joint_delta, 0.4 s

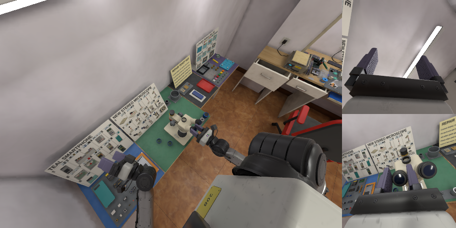R joints -51 12 7 127 -143 -5 -16, 258 -317 312, 99 -1 -16, -3 -99 -12, 35. L joints -1 8 -46 121 96 65 -3, 425 89 458, 94 31 16, -25 28 93, 94. Torso joints 605. Base. Camera 203 -47 972, 31 -34 -89, -74 -68 0

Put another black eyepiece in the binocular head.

R500500500500500500500511 B500500500
